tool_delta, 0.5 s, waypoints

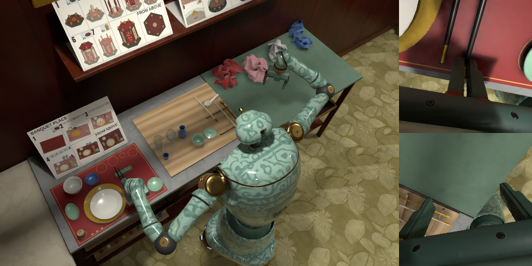R 461 1394 1213, -1 100 1, 97 1 -23, 99. L -253 1610 604, -3 100 4, 82 0 58, 6. Base. Camera 1627, 3 84 54, 100 -3 0

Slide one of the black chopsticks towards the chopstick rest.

R500500500 L515496494501501500494
